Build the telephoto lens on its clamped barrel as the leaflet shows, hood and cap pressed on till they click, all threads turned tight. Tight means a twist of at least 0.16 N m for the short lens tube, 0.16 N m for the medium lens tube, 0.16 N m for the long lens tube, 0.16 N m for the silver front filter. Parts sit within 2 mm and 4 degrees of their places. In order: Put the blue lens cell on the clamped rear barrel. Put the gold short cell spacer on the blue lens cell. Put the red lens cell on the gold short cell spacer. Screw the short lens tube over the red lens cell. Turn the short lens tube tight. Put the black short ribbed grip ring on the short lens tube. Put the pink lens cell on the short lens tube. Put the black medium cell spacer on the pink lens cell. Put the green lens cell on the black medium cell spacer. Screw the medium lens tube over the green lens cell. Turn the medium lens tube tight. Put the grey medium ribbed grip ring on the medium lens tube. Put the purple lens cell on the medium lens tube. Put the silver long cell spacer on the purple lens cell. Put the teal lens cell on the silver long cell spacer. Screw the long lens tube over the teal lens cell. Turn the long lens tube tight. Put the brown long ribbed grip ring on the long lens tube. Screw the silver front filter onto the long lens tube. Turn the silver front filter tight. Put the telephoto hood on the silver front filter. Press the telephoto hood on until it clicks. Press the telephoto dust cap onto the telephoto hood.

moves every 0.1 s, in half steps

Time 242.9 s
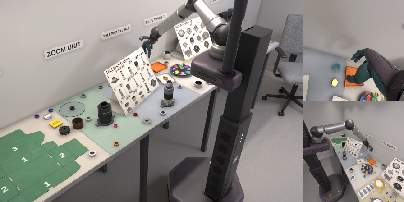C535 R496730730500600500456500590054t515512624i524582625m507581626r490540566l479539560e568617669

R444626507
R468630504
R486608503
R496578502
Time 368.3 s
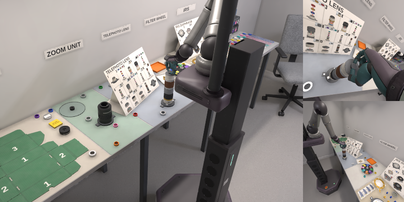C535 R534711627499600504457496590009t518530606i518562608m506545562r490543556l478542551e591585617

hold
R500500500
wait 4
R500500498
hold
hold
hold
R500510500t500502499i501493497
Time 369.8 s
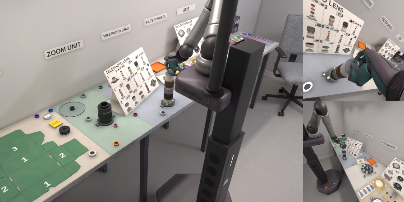C535 R534711627499600505458495590010t517529605i519562607m506545562r490543556l478542551e591586617

R500474500t497484504i497519501m500499505r500500503l501498504
R500442498t497483503i497520500m500499506r500499504l500499503
R502418498502498500500t498491500i498510499m500500506r500498507l501498505e498406420
R502418496t501500498i500500499m500500506r500499504l500500503e499408416
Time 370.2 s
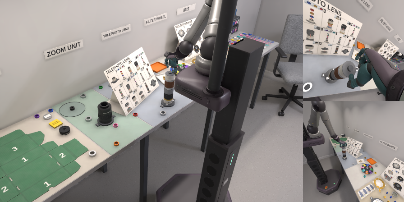C535 R534704628499600504458496590035t515513608i516582608m506544568r490542560l478541555e590577611

R500434496t501504499i500496500m500499505r500501503l500500503
R500456498t501503499i500496500m500499504r500500502l500500502
R500474500i500498500r500500502
hold
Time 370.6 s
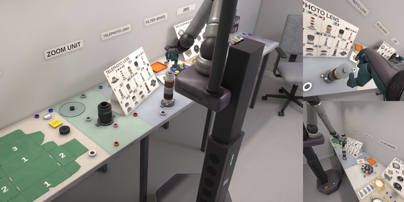C535 R534696627499600505457495590029t516517607i516577607m506543574r490541564l478540558e589567601

R502494498r500499501l501500501
Rr500499501
hold
Rr500500501l500499501
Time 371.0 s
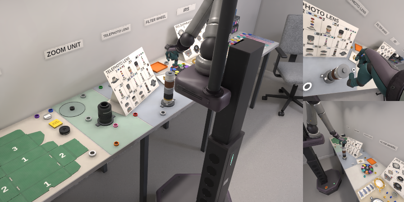C535 R534695627499600505457495590029t516517607i516577607m506543574r490540565l479540559e589566600

hold
hold
hold
R500500498
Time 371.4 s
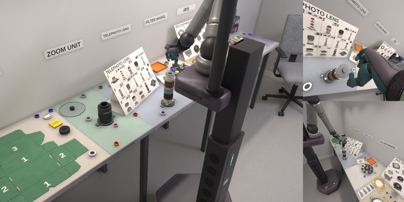C535 R534695627499600505457495590029t516517607i516577607m506543574r490540566l478539560e589566600

hold
hold
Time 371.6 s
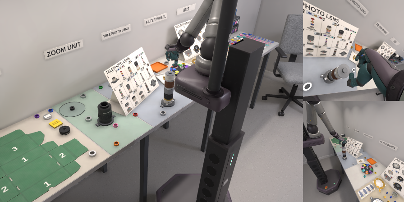C535 R534695627499600505457495590029t516517607i516577607m506543574r490540566l478539560e589566600

R500500498
done
